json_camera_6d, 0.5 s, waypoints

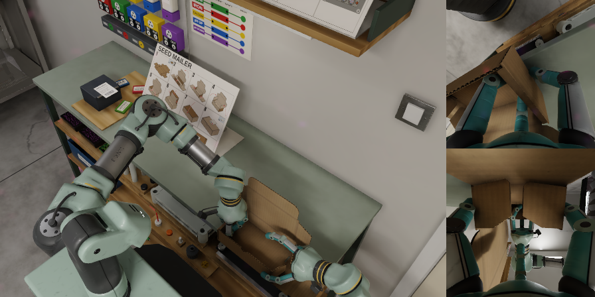R 151 296 1161, -66 -14 74, -75 4 -66, 124, tips 0 -81 145, 61 38 146, -50 29 147. L 30 254 1268, 5 72 69, -74 -44 51, 9, tips 0 24 144, 6 1 143, -6 1 143. Base. Camera 1106, 0 -69 -72
{"right": {"position": [0.151, 0.296, 1.161], "rotation": [-0.061, 0.989, 0.134, -0.748, 0.044, -0.663], "gripper": 0.124, "thumb": [0.000, -0.081, 0.145], "index": [0.061, 0.038, 0.146], "middle": [-0.050, 0.029, 0.147]}, "left": {"position": [0.030, 0.254, 1.268], "rotation": [-0.673, 0.537, -0.509, -0.738, -0.440, 0.512], "gripper": 0.009, "thumb": [0.000, 0.024, 0.144], "index": [0.006, 0.001, 0.143], "middle": [-0.006, 0.001, 0.143]}, "base": [0.000, 0.000, 0.000]}

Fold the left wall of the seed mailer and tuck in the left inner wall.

{"right": {"position": [0.148, 0.297, 1.162], "rotation": [-0.058, 0.990, 0.130, -0.740, 0.045, -0.671], "gripper": 0.109, "thumb": [0.000, -0.074, 0.147], "index": [0.057, 0.032, 0.147], "middle": [-0.052, 0.030, 0.147]}, "left": {"position": [0.029, 0.253, 1.267], "rotation": [-0.673, 0.535, -0.511, -0.738, -0.437, 0.515], "gripper": 0.048, "thumb": [0.000, 0.033, 0.146], "index": [0.027, -0.017, 0.147], "middle": [-0.028, -0.017, 0.147]}, "base": [0.000, 0.000, 0.000]}
